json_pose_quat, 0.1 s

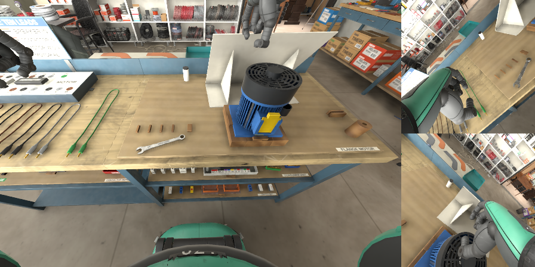R 530 -144 287, 0 1 -100, 99 17 0, 27, tips 16 18 107, 17 75 108, 6 43 74, -10 40 66, -21 39 60. L 381 325 274, -1 0 -100, -98 18 1, 13, tips 17 -27 106, 18 -67 108, 6 -43 74, -10 -40 66, -22 -39 59. Base. Head -2 43. Camera 145 -3 410, 62 -2 -78, -3 -100 0
{"right": {"position": [0.530, -0.144, 0.287], "rotation": [0.001, -0.643, -0.765, -0.004], "gripper": 0.027, "thumb": [0.016, 0.018, 0.107], "index": [0.017, 0.075, 0.108], "middle": [0.006, 0.043, 0.074], "ring": [-0.010, 0.040, 0.066], "little": [-0.021, 0.039, 0.060]}, "left": {"position": [0.381, 0.325, 0.274], "rotation": [0.003, 0.639, -0.769, -0.002], "gripper": 0.013, "thumb": [0.017, -0.027, 0.106], "index": [0.018, -0.067, 0.108], "middle": [0.006, -0.043, 0.074], "ring": [-0.010, -0.040, 0.066], "little": [-0.022, -0.039, 0.059]}, "base": [0.000, 0.000, 0.000], "head": [-0.034, 0.749]}

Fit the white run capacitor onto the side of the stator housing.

{"right": {"gripper": 0.026, "middle": [0.006, 0.044, 0.074], "ring": [-0.010, 0.040, 0.065], "little": [-0.021, 0.039, 0.059]}, "left": {"position": [0.380, 0.325, 0.274], "index": [0.018, -0.067, 0.107], "ring": [-0.010, -0.040, 0.065], "little": [-0.022, -0.039, 0.060]}, "base": [0.014, 0.056, 0.000]}
